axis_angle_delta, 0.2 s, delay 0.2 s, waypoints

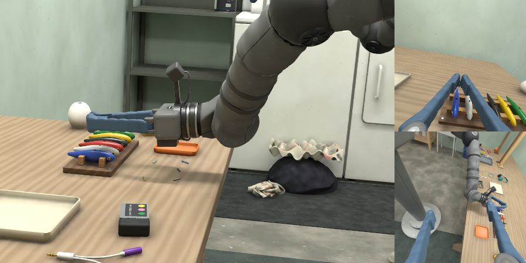R 396 -222 308, 2 79 -61, 91 24 34, 124. L 730 -3 92, 100 -1 -10, -1 -100 0, 2. Camera 439 1130 362, 9 -97 -23, -99 -10 6

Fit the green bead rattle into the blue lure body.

left position: -0.1 0.0 -0.5; rotation: -0.81 0.45 0.38 0.1; gripper: 0.0
